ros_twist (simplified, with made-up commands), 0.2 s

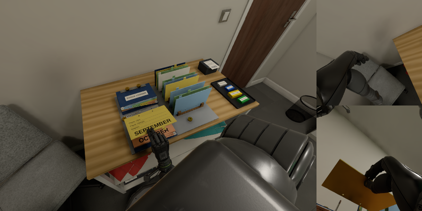R 305 -199 116, 96 -24 15, -15 5 99, 0, tips 15 41 124, 23 54 126, 6 54 126, -10 43 56, -22 42 51. L 523 174 441, 0 0 -100, -100 0 0, 96, tips 15 12 123, 21 -106 124, 4 -106 125, -13 -107 122, -28 -104 102. Base. Head -38 50. Camera 51 -47 663, 50 -40 -77, -62 -79 0

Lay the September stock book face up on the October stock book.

right_twist: {linear: {x: 0.000, y: -0.004, z: -0.063}, angular: {x: -0.12, y: -0.14, z: 0.04}}
right_gripper: {position: 0.000}
right_thumb: {thumb_x: 0.000, thumb_y: 0.000, thumb_z: 0.000}
right_index: {index_x: 0.000, index_y: 0.000, index_z: 0.000}
right_middle: {middle_x: 0.000, middle_y: 0.000, middle_z: 0.000}
right_ring: {ring_x: 0.000, ring_y: 0.000, ring_z: 0.000}
right_little: {little_x: 0.000, little_y: 0.000, little_z: 0.000}
left_twist: {linear: {x: 0.000, y: 0.000, z: 0.000}, angular: {x: 0.00, y: 0.00, z: 0.00}}
left_gripper: {position: 0.096}
left_thumb: {thumb_x: 0.000, thumb_y: 0.000, thumb_z: 0.000}
left_index: {index_x: 0.000, index_y: 0.000, index_z: 0.000}
left_middle: {middle_x: 0.000, middle_y: 0.000, middle_z: 0.000}
left_ring: {ring_x: 0.000, ring_y: 0.000, ring_z: 0.000}
left_little: {little_x: 0.000, little_y: 0.000, little_z: 0.000}
cmd_vel: {linear: {x: 0.000, y: 0.000}, angular: {z: 0.00}}
head: {pan: 0.00, tilt: 0.00}
